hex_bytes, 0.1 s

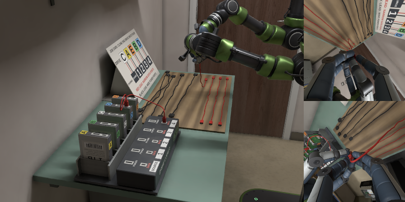R 193 427 1347, -33 93 -19, 70 37 61, 3, tips 0 -14 145, 12 3 147, -12 9 148. L 174 427 1338, 12 65 75, -64 -52 56, 5, tips 0 12 146, 12 -8 147, -12 -13 147. Base. Camera 690, -1 43 90, 100 2 0

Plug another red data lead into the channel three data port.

800800800800800800FFF800800800800800800800800800800800800800800800FE580080D805800800800800800800800800800
